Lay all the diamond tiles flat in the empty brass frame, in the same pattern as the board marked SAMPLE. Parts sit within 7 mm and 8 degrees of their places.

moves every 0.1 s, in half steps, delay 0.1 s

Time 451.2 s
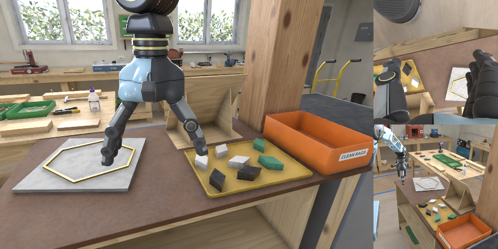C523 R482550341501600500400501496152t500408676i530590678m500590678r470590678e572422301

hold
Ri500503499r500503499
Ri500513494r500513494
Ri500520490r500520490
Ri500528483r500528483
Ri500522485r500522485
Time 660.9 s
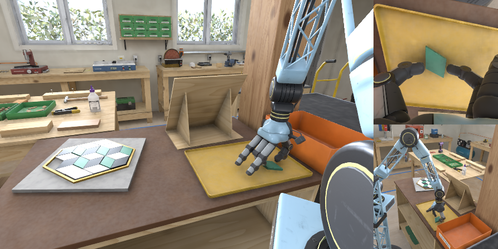C523 R576606411500600500408500460045t500464658i530623658m500533660r470625657e564435357

R500506500m500495500
R500502500t500505500m500496500
Rt500502499i500501499m500499499
Rt500503499i500498501m500497499r500495504
Rt500502499i500496503r500493506
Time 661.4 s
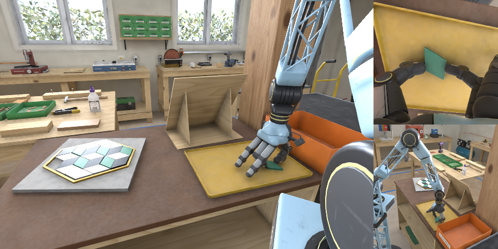C523 R576608411500600500408500460038t500467658i530623658m500529660r470625657e564436358

Ri500496503m500496499r500493506
Rr500493505
R500498500i500502499r500493505
R500492500
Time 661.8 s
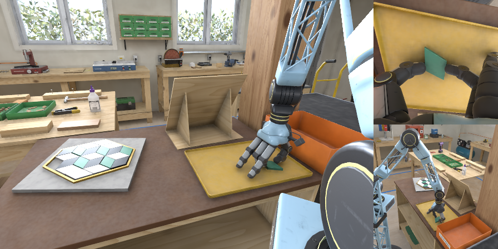C523 R576608411500600500408500460038t500467658i530614666m500529660r470617663e564436358

R491482499r500496503
R477470498500502500500
R454466499i500499500
R431470500500504500500
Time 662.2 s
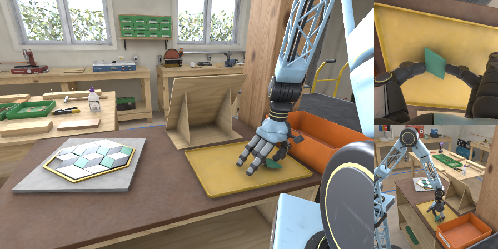C523 R574604411500600500408500461038t500467658i530617664m500529660r470611667e562434355

R410480499500506500500i500498502
R391492498497506500500i500495503
R382498496497506500500
R379500497500506500500i500498501
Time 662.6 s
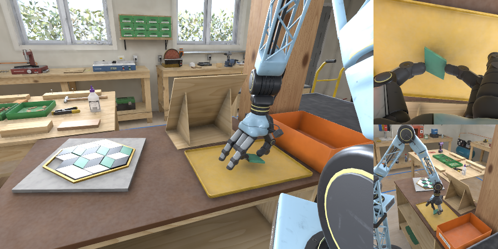C523 R555600411500600500407500464038t500467658i530614666m500529660r470611668e551431352

R377498495502506501500i500499500e426502493
R376498497500506500500
R378500498499506502500
R378500498499506502500
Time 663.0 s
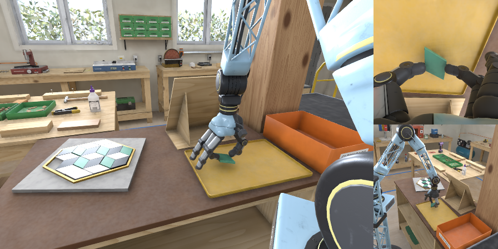C523 R529600410501600500405501469038t500467658i530610668m500529660r470611668e534431351

R380500495499506502500
R377500495502506501500
R379500497502506501500
R379498497500506500500
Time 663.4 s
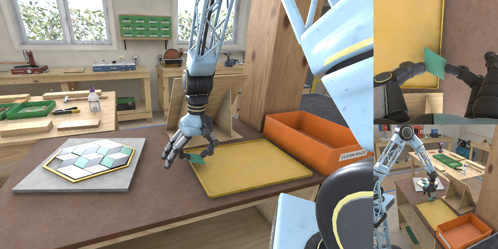C523 R502600410501600500403500474038t500467658i530610668m500529660r470611668e520434350

R379500497499506502500
R378500498500506503500
R379500497502506501500
R379500497500506500500e430528484
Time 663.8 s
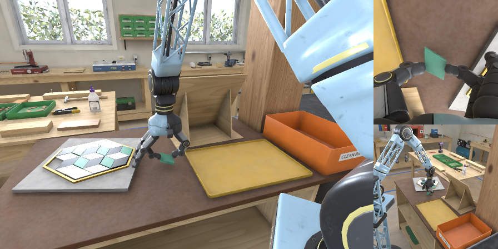C523 R476600410500600500402500479038t500467658i530610668m500529660r470611668e506438348

R379500497499506502500
R379500497500506503500
R381498498502506501500
R379498497500506500500
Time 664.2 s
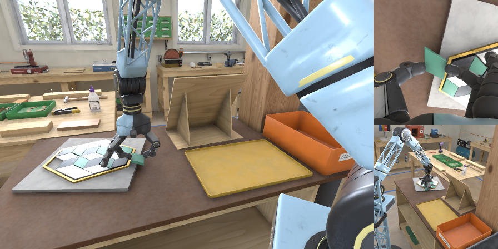C523 R449600410500600499401500484038t500467658i530610668m500529660r470611668e491445345

R379500497500506500500
R379502497500506503500
R379500497500506503500
R379500497502506501500
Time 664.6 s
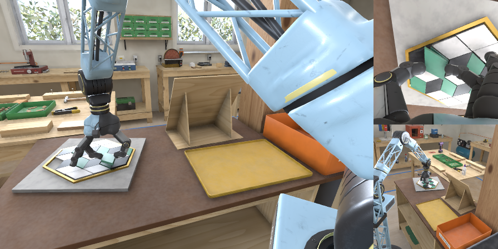C523 R422600409501600499401501489038t500467658i530610668m500529660r470611668e478454344

R379500497502506501500
R379500497500506503500e438562490
R386500497500506503500e444562492
R399500496502506501500
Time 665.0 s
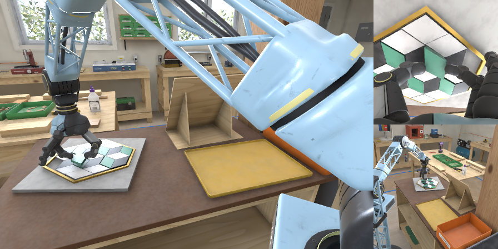C523 R396600409501600500400501494038t500467658i530610668m500529660r470611668e464467342

R420500499
R441500499500502503500
R466500500
R486498499
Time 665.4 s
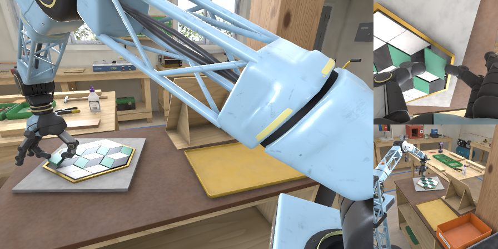C523 R377600409501600500400501497038t500467658i530610668m500529660r470611668e456479342

hold
hold
hold
R500506503500502500500
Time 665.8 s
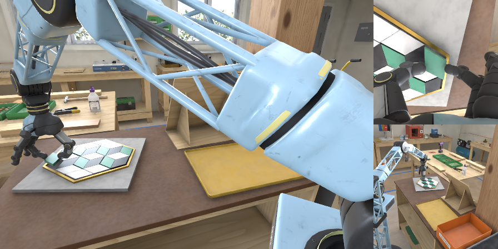C523 R375600409500600500400500497038t500467658i530610668m500529660r470611668e455480342

R499512502501502498500
R499514502
R500510500
R502508501
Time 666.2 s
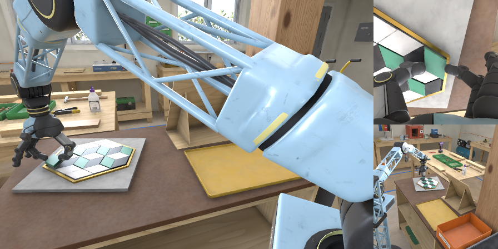C523 R375602409501600500400501498038t500467658i530610668m500529660r470611668e454481342

R500510500
R500508500
R502502501
hold
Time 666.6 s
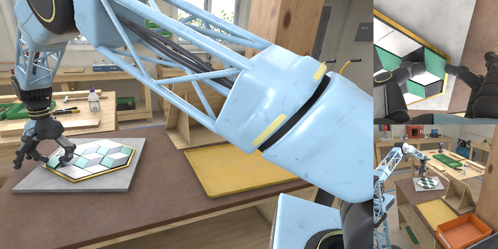C523 R375604409501600500400501498038t500467658i530610668m500529660r470611668e454482342

R502500501
hold
hold
R500500500m500497499
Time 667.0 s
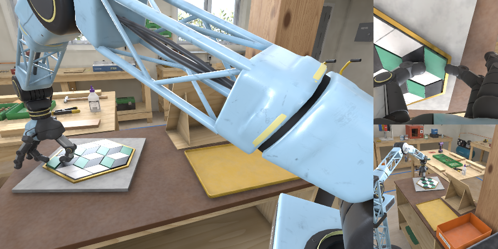C523 R376604409501600500400501498038t500467658i530610668m500529660r470611668e454482342

Rt500501500m500499500
Rt500499500m500501500
hold
R501494498t500498500i500502499m500502500r500502499
R501486498t500499500i500508495r500508495
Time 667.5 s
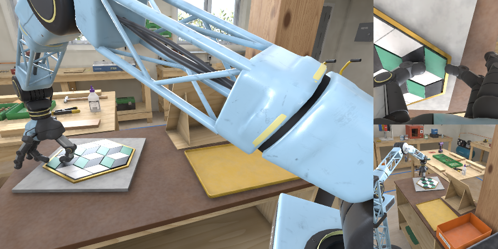C523 R376604409501600500400501498039t500467658i530610668m500529660r470611668e454482342

R503474500t500496500i500509494m500505500r500510492
R504464501t500500499i500510493m500501500r500509493
R512448501t500497501i500507494m500504500
R521436498i500505496m500503501r500503497
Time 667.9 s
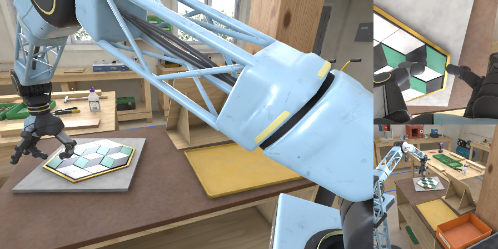C523 R376599409500600501400500498045t500465658i530619662m500533660r470618663e455479342

R537426497t500494507m500506506r500504496
R550426496t500496506i500504496m500502501
R557428497t500496506i500502498m500503505
R560436496i500502498m500501501
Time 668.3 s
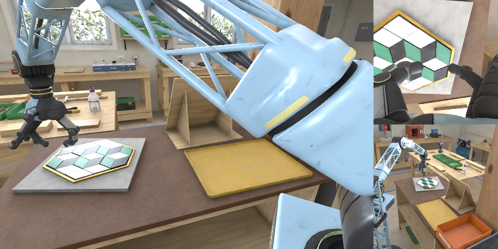C523 R383584409500600501400500498054t500460663i530623658m500537664r470623658e462466339

R560446496t500497505m500504507
R557456497t500498503m500500501
R544468497t500497503m500503505
R531480498t500495506i500503497m500505508e514480488
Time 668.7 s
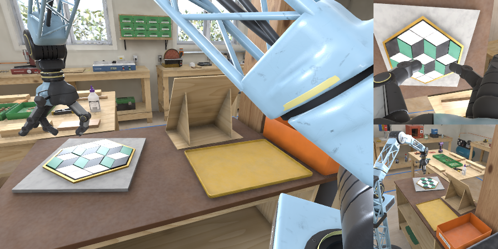C523 R396572407500600501400500498060t500457669i530623659m500540669r470624657e472453335

R516492499t500492506m500509509
Rt500494504m500506506
R502500501500500497500
Rt500500501
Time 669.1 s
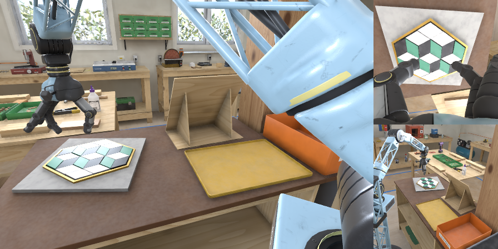C523 R400569407500600501400500498076t500449675i530622659m500548677r470624657e474450333

hold
hold
hold
hold
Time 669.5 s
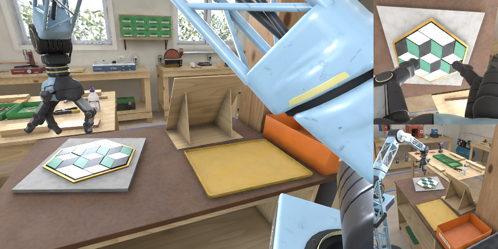C523 R401569407501600500400501498077t500449676i530622659m500549678r470624657e474450333

hold
hold
hold
hold
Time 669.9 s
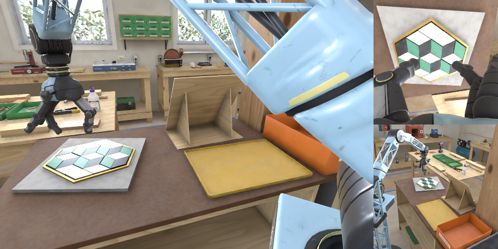C523 R401569407501600500400501498077t500449676i530622659m500549678r470624657e474450333

hold
hold
hold
hold
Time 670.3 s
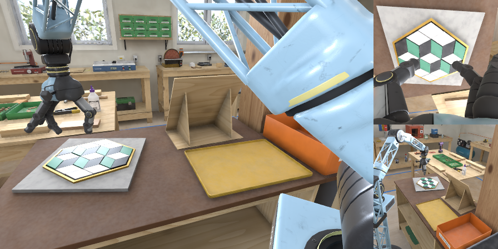C523 R401570407501600500400501498077t500449676i530622659m500549678r470624657e474450333

done
